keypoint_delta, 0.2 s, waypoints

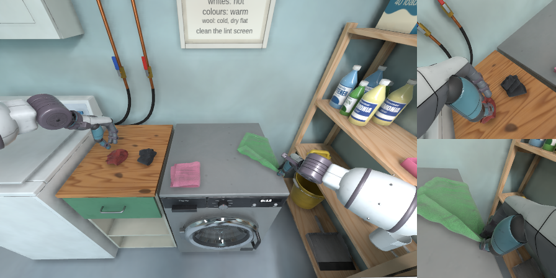R 364 646 516, -28 94 20, 60 1 80, 4, tips 22 46 154, 31 65 156, 6 74 154. L -430 470 532, 0 100 1, -17 1 -99, 14, tips 21 -41 153, 29 -76 155, 6 -76 155. Base. Head 0 40. Camera 1517, 0 64 77, 100 0 0

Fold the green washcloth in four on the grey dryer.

R499503500503500503498500496t503532487i498478491m501490496 L500500501501500504500500495t500500500i500500500m500500500
